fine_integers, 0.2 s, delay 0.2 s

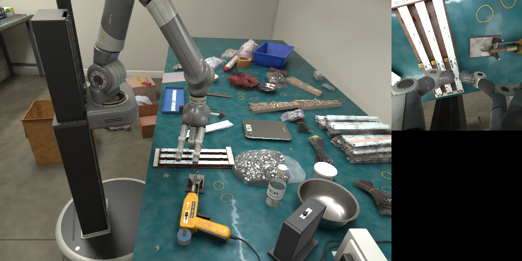R 339 -291 116, -3 -5 -100, -52 -85 6, 7, tips 0 -16 158, 30 125 157, 0 14 161, -30 124 157. Base. Camera 40 -1093 727, 30 79 -54, 95 -32 5
33853,-29086,11575,29662,-8400,-278,698,0,-1613,15761,3035,12450,15672,0,1415,16063,-3034,12428,15696,0,0,0

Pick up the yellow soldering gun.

33831,-29983,11581,30919,103,-10,719,0,-1624,15809,3034,12381,15725,0,1452,16069,-3034,12411,15712,24,-5,4
